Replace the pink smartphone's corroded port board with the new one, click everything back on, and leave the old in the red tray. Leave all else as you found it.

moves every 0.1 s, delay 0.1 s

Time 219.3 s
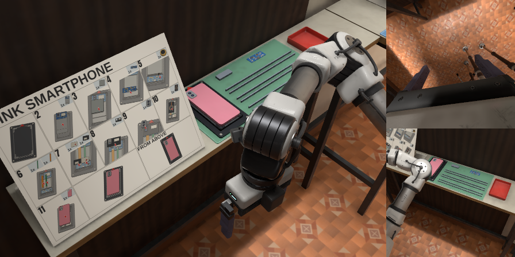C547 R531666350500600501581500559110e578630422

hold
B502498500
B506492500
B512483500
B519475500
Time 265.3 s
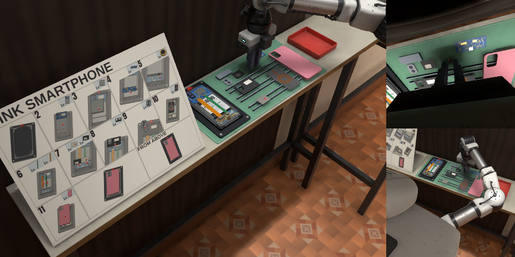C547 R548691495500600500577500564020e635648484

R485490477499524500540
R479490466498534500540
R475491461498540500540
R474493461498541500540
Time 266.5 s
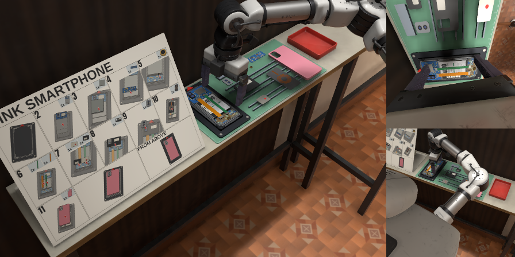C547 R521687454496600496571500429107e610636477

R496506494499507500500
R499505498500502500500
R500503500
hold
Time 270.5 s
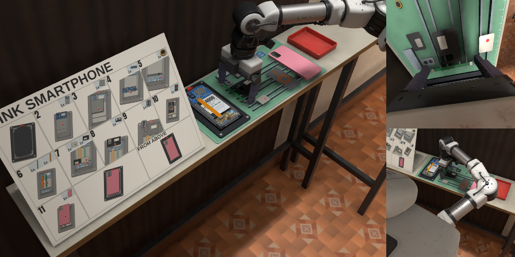C547 R534694467495600496566500425105e625640482

hold
R500495500
R500490499
R498489496500495500500
R496492492499488500460
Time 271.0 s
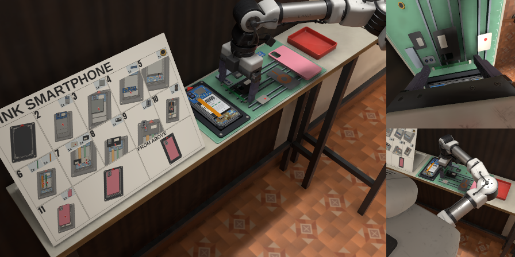C547 R533691466495600496568500427105e624639481

R494493484499476500460
R492493477498466500460
R490493473498460500500
R489494473498459500460
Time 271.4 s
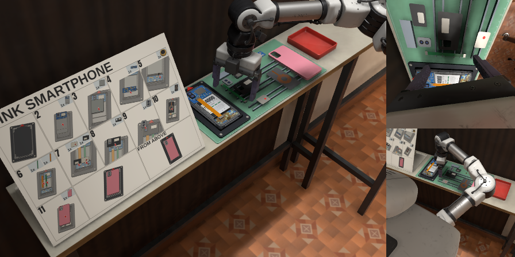C547 R530688458498600492592499462088e618641480

R490495473498459500460
R490497473497459500460
R490499474497459500460
R490500474498460500462
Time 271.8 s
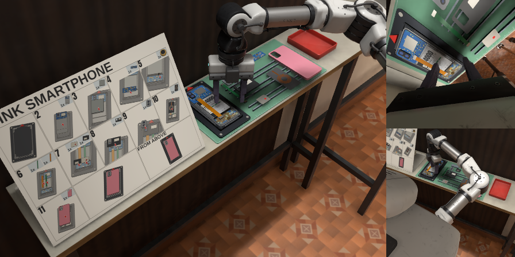C547 R526687447504599489598498520043e608643478

R491501476498463501500
R492502479498467501500e482494491
R494503485499476500500e489492493
R496504491500485500500e491496495
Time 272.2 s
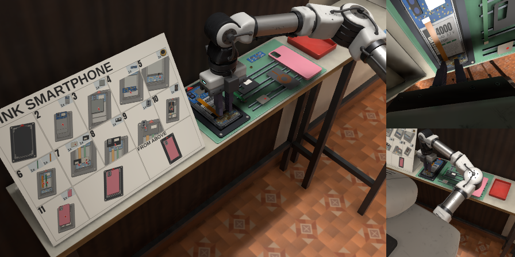C547 R523687439509599490579500561019e601643475

R499507496500493500500e497502499
R500508499
R500507500
R500505500
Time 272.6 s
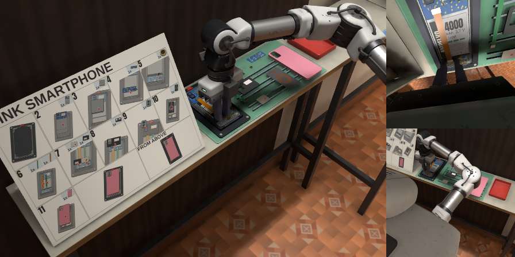C547 R522690438509599490575500566019e600644474

R500503500
R500502500500500500490
hold
hold
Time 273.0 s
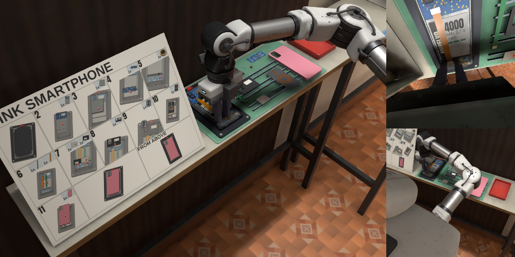C547 R522691438509599490575500566019e600644474

hold
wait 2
R500501500499500500495
hold
hold
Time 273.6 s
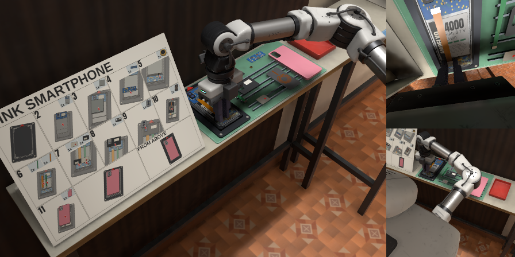C547 R522691438509599490575500566013e600644475

R500500500
R500499500
R500497500
R500496500
R500493500
R501493501
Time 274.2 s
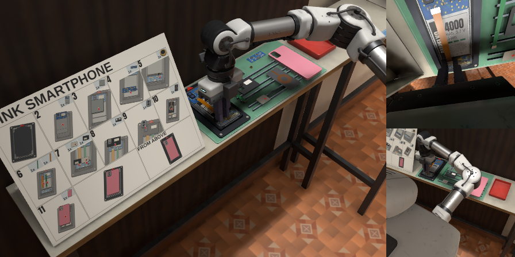C547 R522690438509599489575500566013e600644474

R505492505
R513493511
R525494523
R535496533
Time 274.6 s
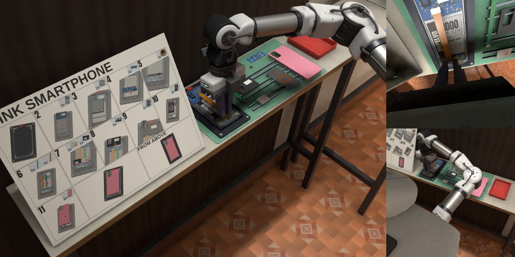C547 R526687441509599489575500566013e606642477

R541498538e549489513
R542500539e552486510
R542501539
R542504538
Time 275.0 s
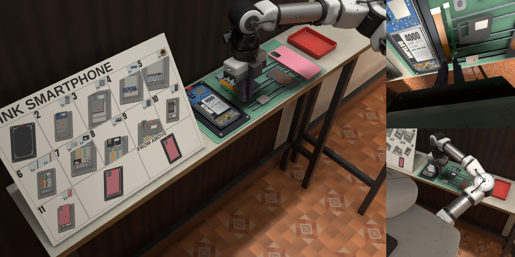C547 R542686456509599489575501566013e626639482

R539507535
R534507531
R524508522
R515508514
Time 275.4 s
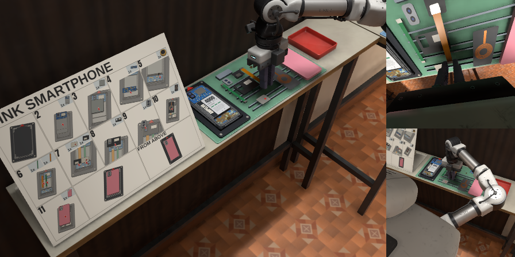C547 R558689470509599489575501566013e641643483

R507510507
R502510502
R500509500
R500506500
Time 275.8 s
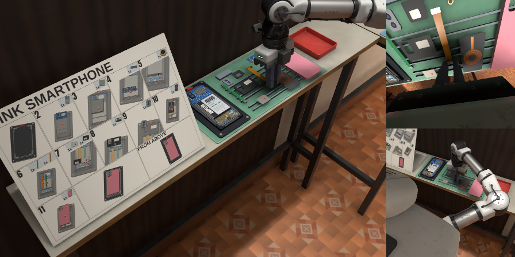C547 R560692472509599489575500566013e643644484

R500503500
R500501500501500500515
R500501500501500500507
hold
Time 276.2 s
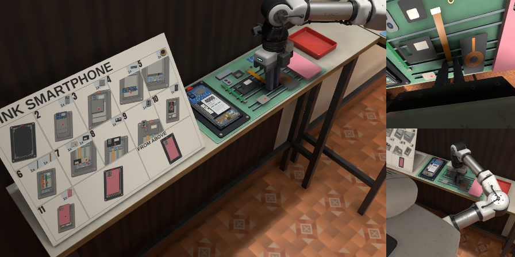C547 R560694472509599490575500566013e643645484

hold
hold
hold
hold
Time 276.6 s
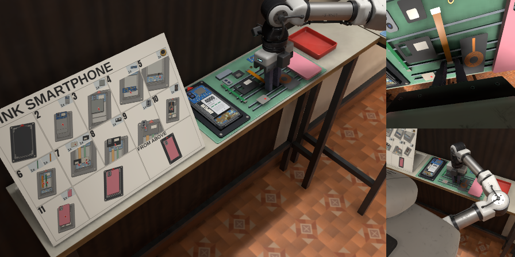C547 R560694472509599490575500566020e643645484

hold
R500495500
R499490499
R495489495
R488491489501500501495
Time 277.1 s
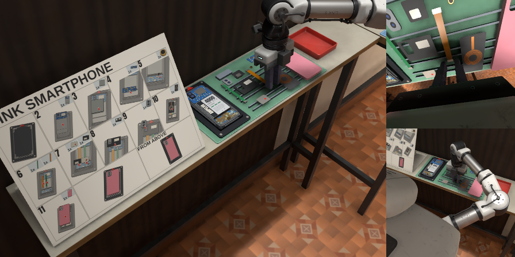C547 R560691472509599490575500566020e643643484

R477491478502500502500
R467490469503500503500
R462491463503500503500
R462493463503500503500
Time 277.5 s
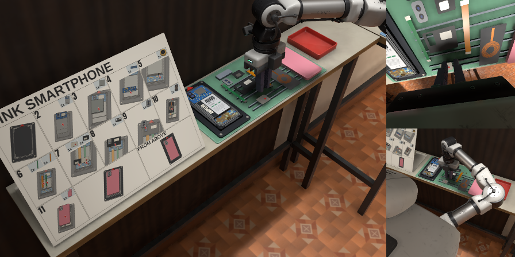C547 R548687460506600494575500566015e631640482

R462496463503500503500
R462498463503500503500
R465500465503500503500
R469503470502500503500
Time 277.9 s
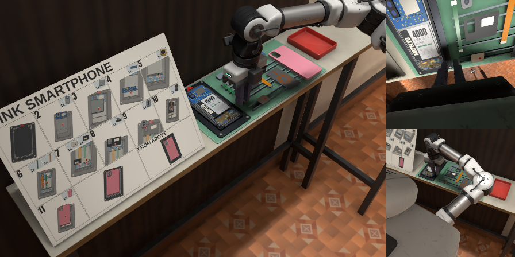C547 R532686445502600498575499566015e614637478

R478505479502500502500
R486506487e486497494
R494508494
R498510498500500501500
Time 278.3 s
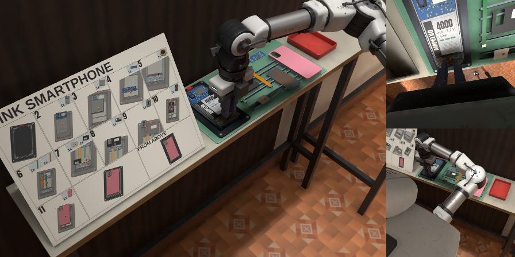C547 R526689439501600500575499566015e607636475

R500509500
R500506501
hold
hold
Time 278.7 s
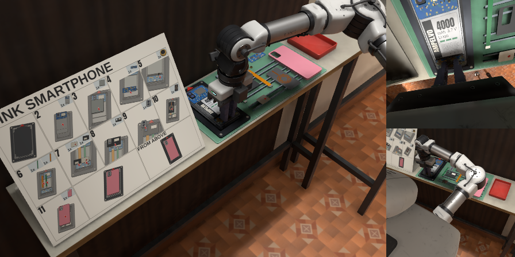C547 R526691439500600500575500566015e607638476

R500500500500500500492
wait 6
R500500500500500500497
hold
hold
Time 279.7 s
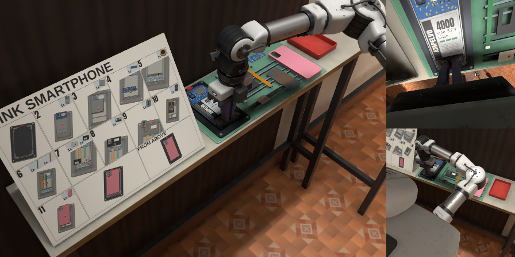C547 R526691439500600500575500566008e607638476

R500497500
R501493500
R505491505
R512493513500500500506
R523494527
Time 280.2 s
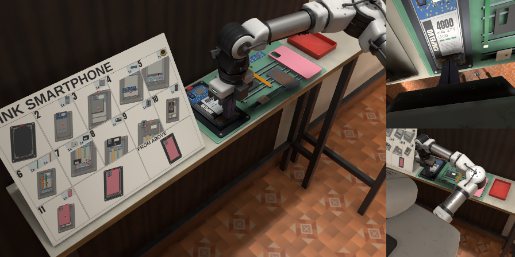C547 R527689440500600500575500566000e610636477

R496501496
hold
hold
hold
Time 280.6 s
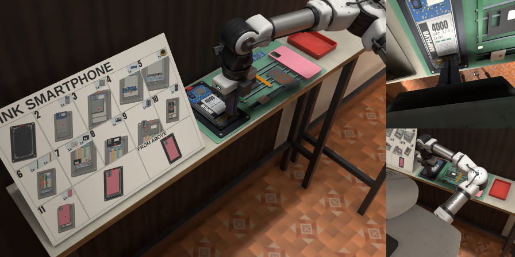C547 R527689440500600500575500566003e608636476

hold
R499501499500500500512
R498501498
R499500498
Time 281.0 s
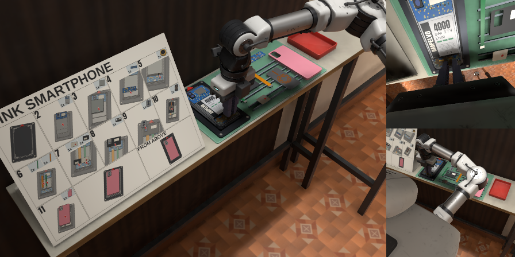C547 R527689440500600500575500566015e608637476

R498500497
R498501497
hold
R500503499
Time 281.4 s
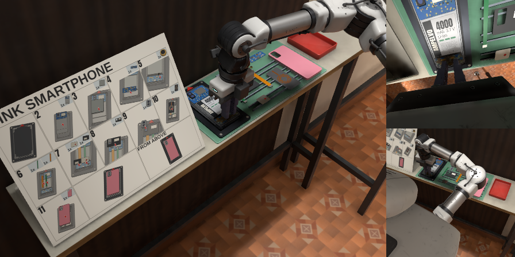C547 R526689439500600500575500566015e608637476

R500505499
R500506500
R500505500
hold
